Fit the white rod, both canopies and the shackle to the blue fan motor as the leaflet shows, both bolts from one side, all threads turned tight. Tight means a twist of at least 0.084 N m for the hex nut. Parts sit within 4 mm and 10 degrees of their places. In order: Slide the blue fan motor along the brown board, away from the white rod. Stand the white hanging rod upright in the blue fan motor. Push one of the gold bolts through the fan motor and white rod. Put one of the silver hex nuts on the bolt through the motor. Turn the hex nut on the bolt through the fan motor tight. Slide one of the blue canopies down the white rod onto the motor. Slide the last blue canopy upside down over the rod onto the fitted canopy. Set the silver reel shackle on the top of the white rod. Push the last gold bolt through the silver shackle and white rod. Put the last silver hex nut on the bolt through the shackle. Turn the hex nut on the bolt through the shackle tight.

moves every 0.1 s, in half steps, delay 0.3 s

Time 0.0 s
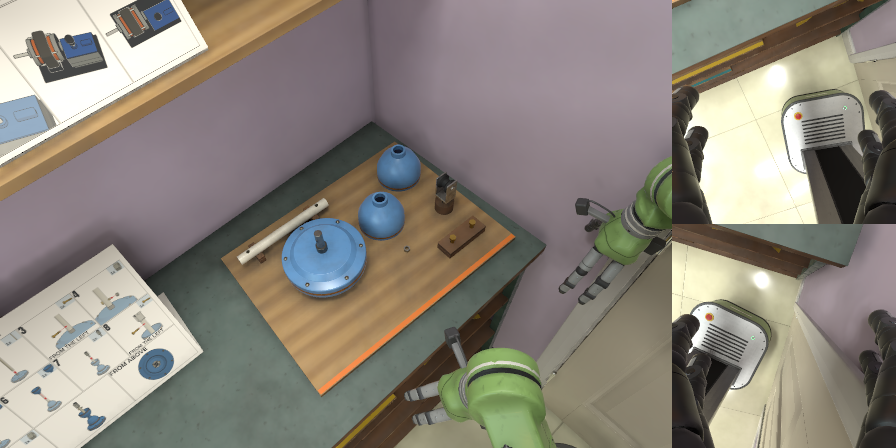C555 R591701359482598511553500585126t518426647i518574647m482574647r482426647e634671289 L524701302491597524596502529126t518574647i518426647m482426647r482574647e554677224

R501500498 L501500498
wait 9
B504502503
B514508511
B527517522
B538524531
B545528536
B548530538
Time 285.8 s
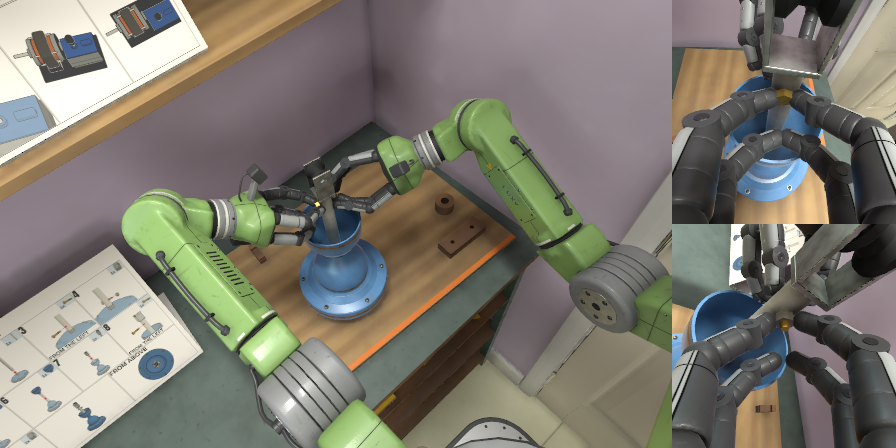C555 R481657374409537483461432562011t518487647i518515647m482508647r482491647e580659325 L469658365573556539553489416006t518511646i518489646m482494645r482503645e476637286

Rt500530482i500460474m500462470r500537472
Rt500531481i500459472m500461469r500538471
Rm500462470
R500498497495500497500t500527484i500462475m500465474r500534475
R500498497487500493500t500521489i500470483m500472482r500527483
R500498497480500488500t500515493i500478490m500480489r500519490
R503500498475500484500t500517492i500476488m500477487r500521488
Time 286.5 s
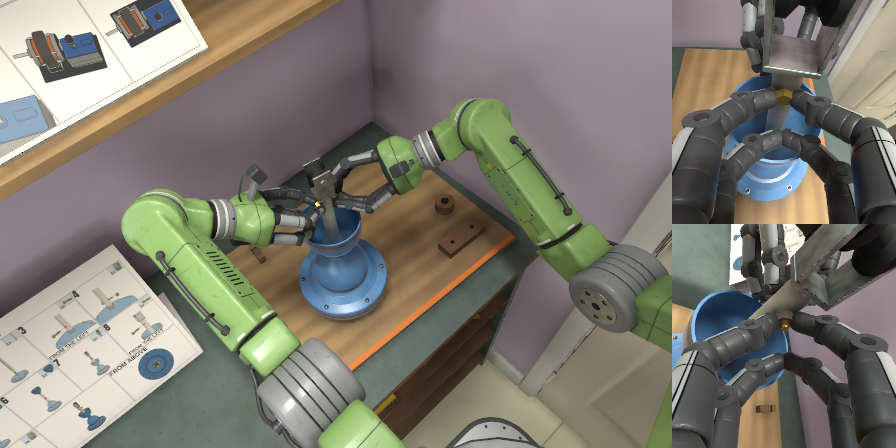C555 R481657374409537483461432562007t518490646i518513646m482504645r482495645e580659325 L469658365573556539553489416006t518511646i518489646m482494645r482503645e476637286

R503500498471500482500t501521489i500472485m500473483r500526484
R503500498471500482500t501524487i500468482m500470480r500529481
R502500496478500485500t501527484i500465478m500466476r500533477
R502498496484500490500t501529482i500461475m500463472r500536474
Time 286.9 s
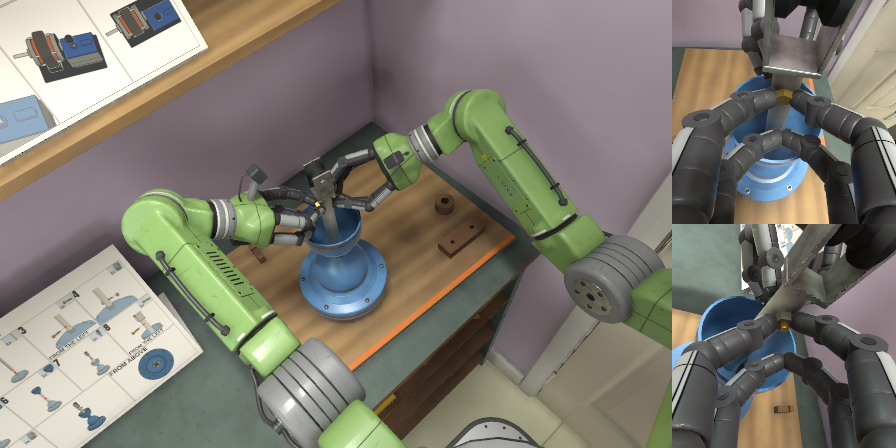C555 R481657374412542477456445571007t518489647i518512646m482504646r482494645e578656328 L469658365573556539553489416006t518511646i518489646m482494645r482503645e476637286

Rt501529482i500461473m500462470r500537472
R503490498 L503500498500500500500
hold
hold
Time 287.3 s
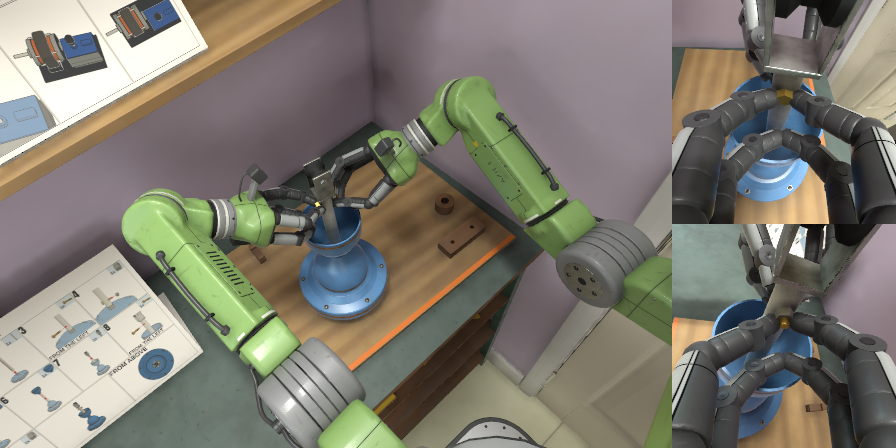C555 R481659374417547470451464579004t518491646i518511646m482504646r482495645e575653332 L469658365573556538553489416006t518511646i518489646m482494645r482503645e476637286

Rt500515492i500478489m500479487r500521488
Rt500501500i500499500m500499500r500501500
Rt500499500i500501500m500501500r500499500
Rt501500500i500501500m500501500r500499500
Rt501500498i500501499m500501499r500499499
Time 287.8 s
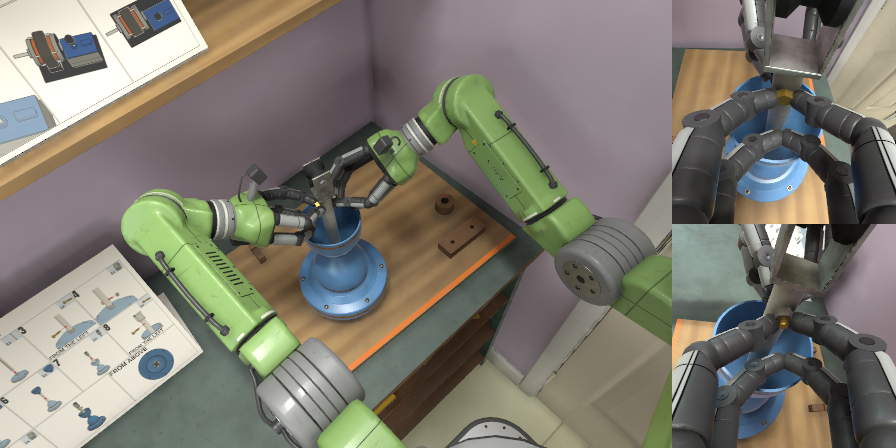C555 R481658374417547469450464579005t517490646i518511646m482504646r482494645e575652332 L469658365574556538553489416006t518511646i518489646m482494645r482503645e476637286

Rt501500498i500501499m500502499r500498499
Rt500497499i500505500m500509500r500492500
Rt500496500i500506500m500509501r500492501
Ri500504501m500508501
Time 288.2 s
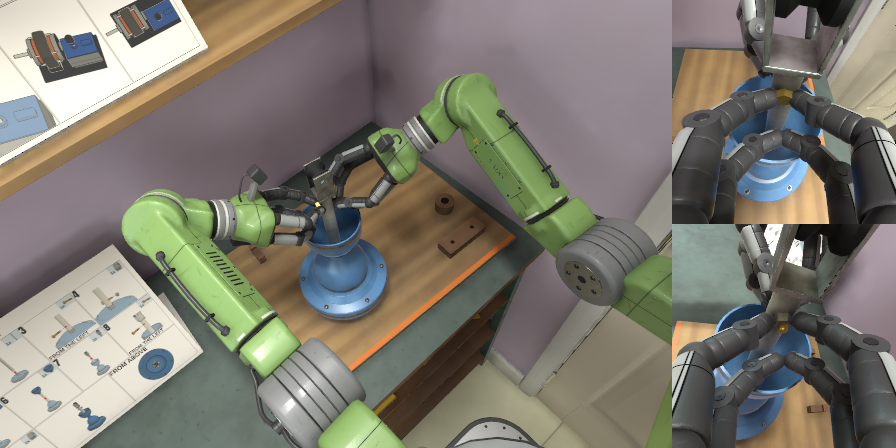C555 R481657373417546469451463579013t518485647i518514646m482507646r482492646e575652332 L469658364574556539553489416006t518511646i518489646m482494645r482503645e476637286

Rt500500501i500500501r500497501
R502500496485500491500t500499500i500500501m500504500r500496500
R503500495459500474500m500503500r500496500
R503500495443500463500t500501500i500498500m500501500r500499500
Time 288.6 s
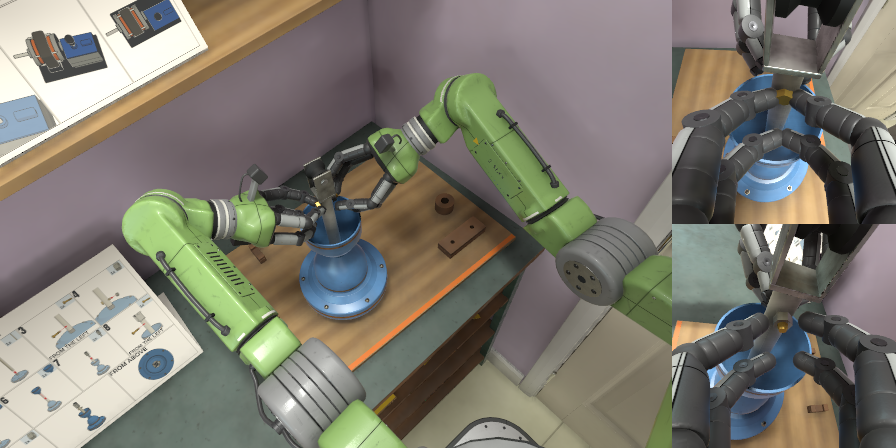C555 R481657374417546469451464579022t518482646i518519646m482516646r482484646e575652332 L469658365574556539553489416006t518511646i518489646m482494645r482503645e476637286

R503498498438500460500m500499500
R503498498452500469500t500505500i500494499m500495500r500504500
R503496498478500485500t500505500i500494499r500504500
R503498495t500505500i500494500m500495500r500504500
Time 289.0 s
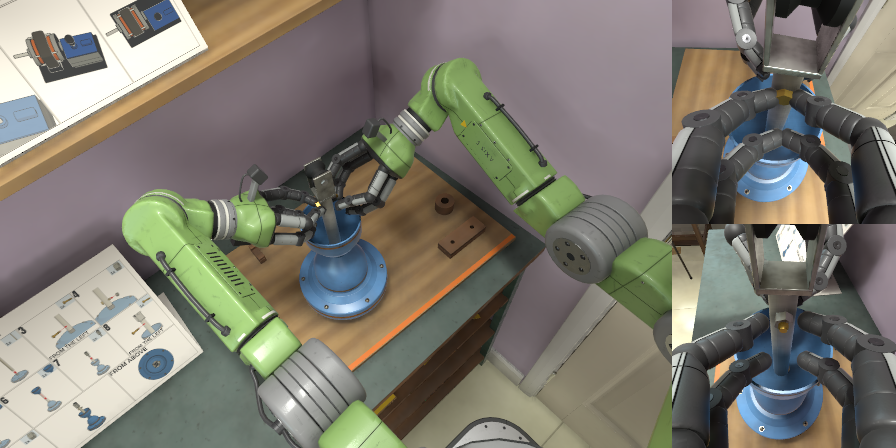C555 R482658372426550454447501585020t518482647i518518647m482518646r482481646e571646338 L469658365573556539553489416006t518511646i518489646m482494645r482503645e476637286

R503498495500500500500t500505500i500495500m500495500r500504500
Rt500499500i500501500m500495500r500504500
Ri500500499m500495500r500504500
Rm500495500r500504500
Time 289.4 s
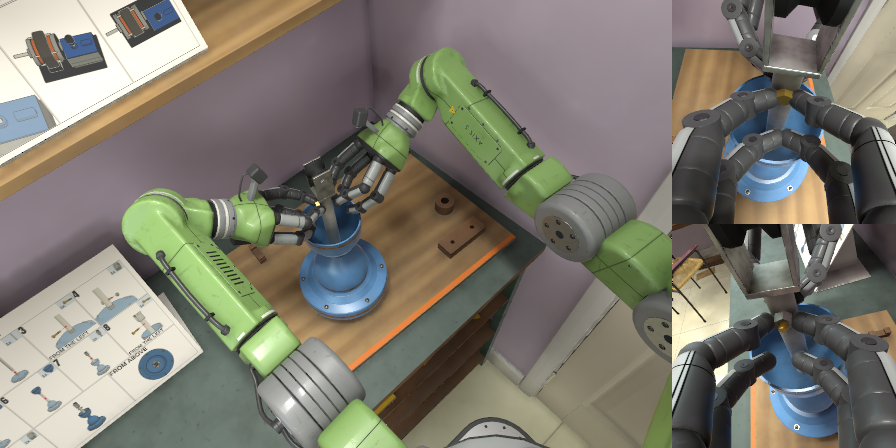C555 R482658372432549446448520583010t518487647i518513647m482513647r482486646e568640343 L469658365574556539553489416006t518511646i518489646m482494645r482503645e476637286

Rm500495500r500504500
Rm500496500r500504500
Rr500505500
Rt500506498i500492497m500492496r500507497
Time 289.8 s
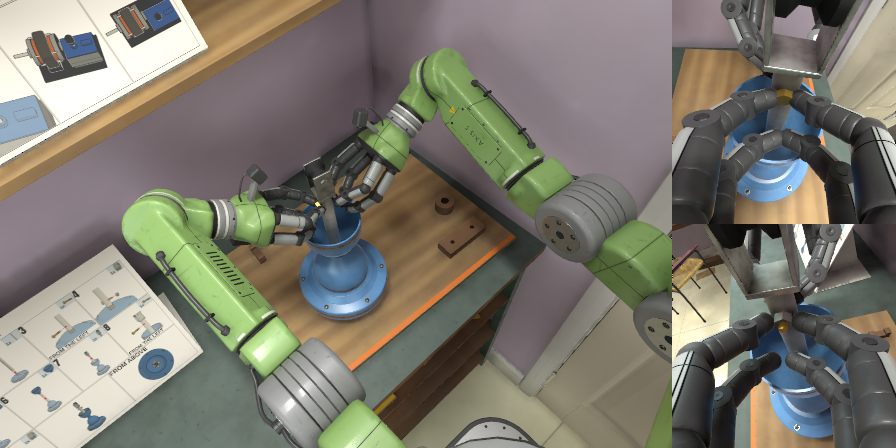C555 R482658372432549446448520583012t518485647i518514647m482508647r482490646e568641343 L469658365574556539553489416006t518511646i518489646m482494645r482503645e476637286

Rt500518492i500476488m500476486r500523487
Rt500527485i500463477m500463473r500535475
Rt500529483i500460473m500461469r500538471
R502498499496500498500m500461470r500538471 L500500497501500502500
R503498498488500494500 L500500497505500503500
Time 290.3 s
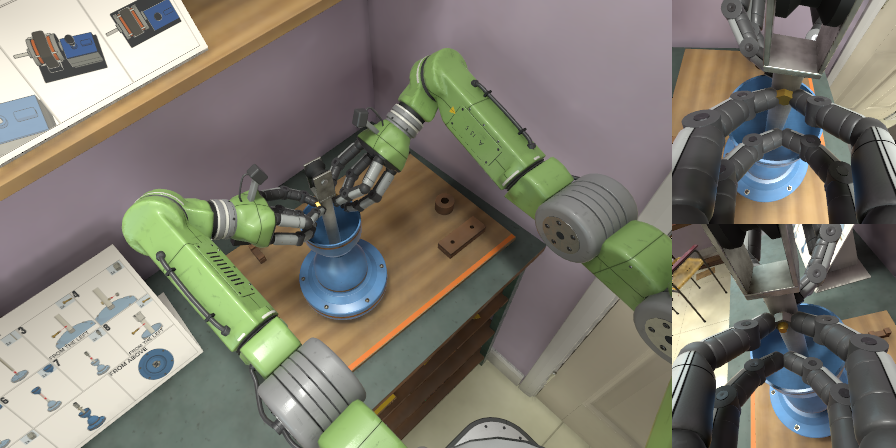C555 R482658372432549446448520583008t518488646i518512646m482505646r482494646e568641343 L469658365574556539553489416006t518511646i518489646m482494645r482503645e476637286

R503498498480500488500t501528483 L502500499509500505500
R503498498474500483500 L502498499512500509500
R503498498471500482500 L500500497512500509500
R502498496475500484500 L502500499511500507500
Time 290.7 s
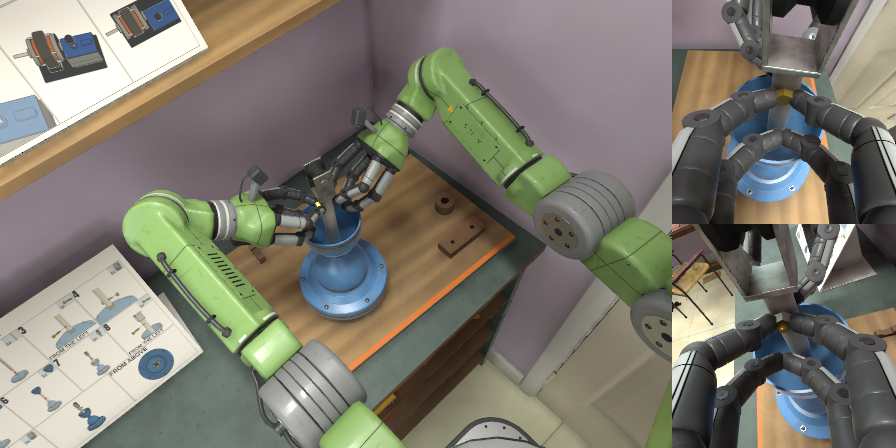C555 R482658372433548443449527582006t518489646i518511645m482503646r482494645e568640344 L469658365573556540553492416006t518511646i518489646m482494645r482503645e477638286

R502498496484500490500 L502500499509500505500
hold
hold
hold
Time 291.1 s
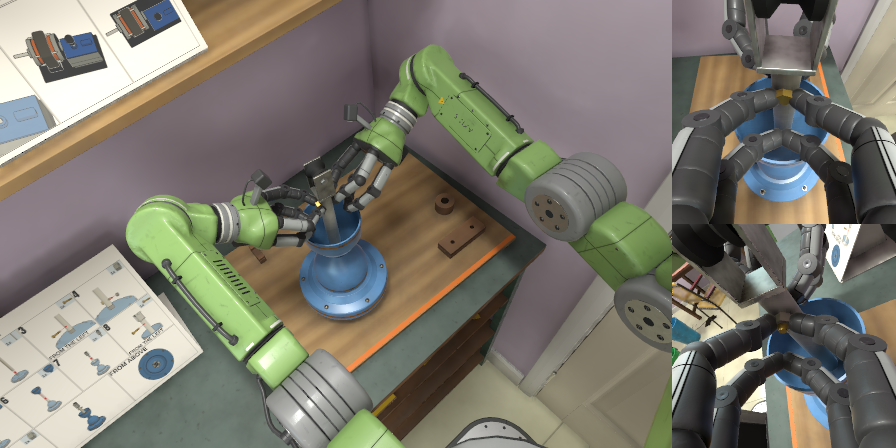C555 R482657371439544434454548575007t517488646i518511645m482503646r482494645e565635348 L469658365570556545553501415006t519511646i518489646m482494645r482503645e478641284

Rt501523488i500469482m500469479r500530480 Lt500478488i500533481m500530481r500470480
Rt500508497i500488496m500488495r500511495 Lt500492497i500512495m500511495r500489495
Rt500499500i500500501m500501500r500499500 Lt500501500i500499500m500500501r500501500
Ri500501500 Lt500501500m500499500
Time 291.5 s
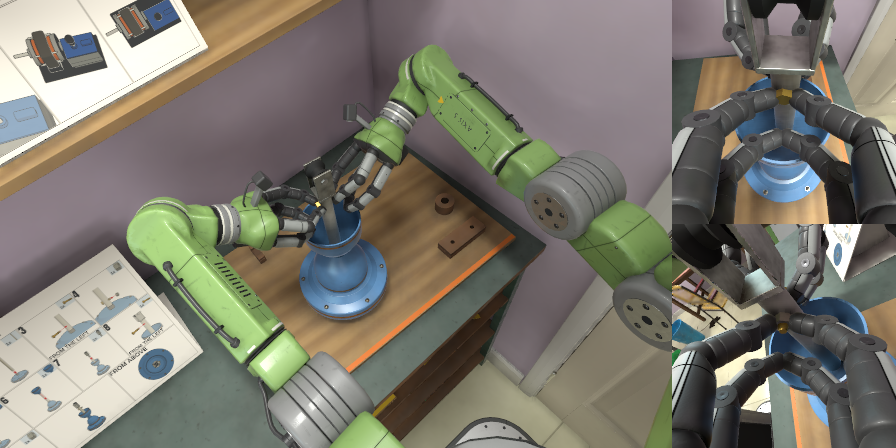C555 R482657371439543434454549574007t517488646i518511645m482504646r482494645e564635349 L469658365569556545553503415006t519511646i518488646m482494645r482503645e479642283

Rt501499499i500502499m500501499r500499499 Lt500502499i500499499m500499499r500501499
Rt501498499i500502499m500501499r500499499 Lt500502500i500499500m500498499r500501499
Rt501495500i500505500m500506500r500494500 Lt499505500i500495500m500493500r500506500
R503498498t501491501i500510501m500514501r500488501 Lt499508501i500492500m500490501r500513501
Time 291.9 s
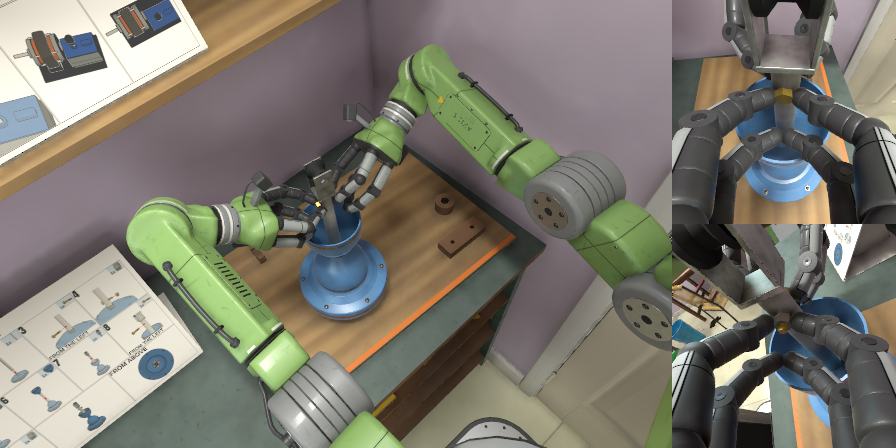C555 R482657371439543434454549574011t517486647i518513646m482506646r482492646e564635349 L469658365569556545553503415011t519513646i518486647m482492646r482506646e478642283

Rt500494500i500508501m500514501 Lt499506501i500495500m500491501
Rt500498500i500504501r500492501 Lt500502501m500494501r500509501
Ri500500501
Ri500499500 Lm500498501
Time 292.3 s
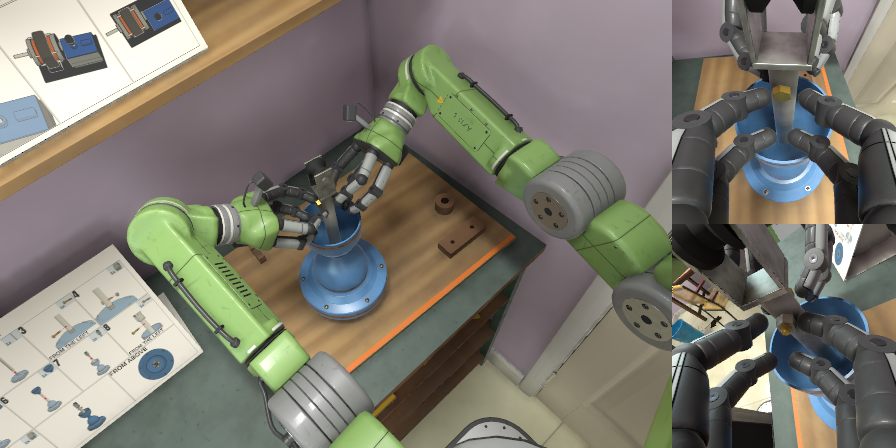C555 R483657371439543434454549574025t518479647i518520646m482514646r482484646e564635349 L469658365569556545553503415023t518520646i518481647m482485646r482514646e479642283

hold
Lm500499500
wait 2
R509494505 L493490491
R516488518t500497500i500503500m500503500r500497500e500496516 L479484486t500502500i500498500m500498500r500503500
R521484537504502502500t500492500i500509500m500509500r500491500 L458484495497494500500t500508500i500492500m500492500r500508500
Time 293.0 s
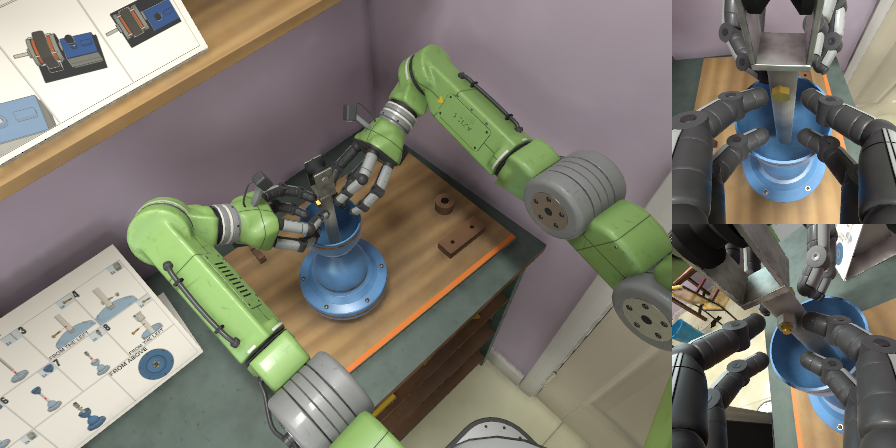C555 R483657371439543434454549574027t518479646i518521646m482521647r482479647e564635349 L469658365569556545553503415025t518520647i518480647m482480647r482520647e479642283

R521482552512506503500t500487500i500514500m500514500r500486500 L441490506496486498500t500513500i500487500m500487500r500513500
R521490555528512503500t500487500i500514500m500514500r500486500 L428502519493470501500t500515500i500484500m500485500r500515500
R523500545543518507500 L429516520490458503500i500489500m500489500
R544506524548518506500 L460514475491458505500
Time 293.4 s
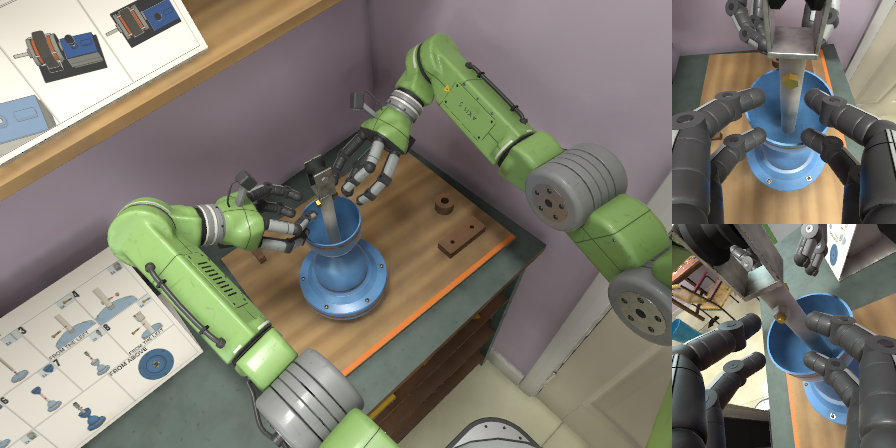C555 R486655377438544435455547576037t518473647i518526647m482526647r482474647e565634351 L462655364568556547556501417034t518525647i518475647m482475647r482525647e476639283

R565504502545516505500 L495504423495464507500
R578498499538514503500 L513496393498474507500
R576498509530510499500 L517492390497484505500
R555502518519504498500 L513494403497492502500
